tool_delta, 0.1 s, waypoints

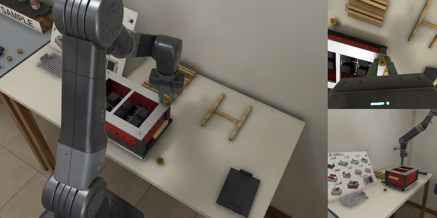R 24 830 708, 0 100 0, 98 0 -19, 25. Base. Camera 984, 1 78 63, 100 -2 0

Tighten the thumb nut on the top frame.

R500500500500500500519 B500500500
